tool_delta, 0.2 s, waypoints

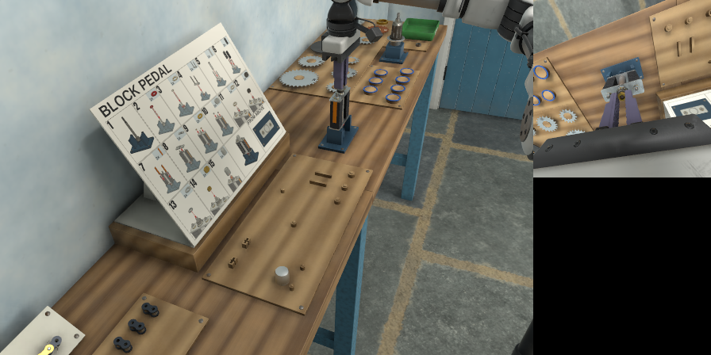R 145 486 991, 1 100 1, -51 1 -86, 12. Camera 643, -4 61 79, 100 7 0

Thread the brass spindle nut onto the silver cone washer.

R500500502500499543496
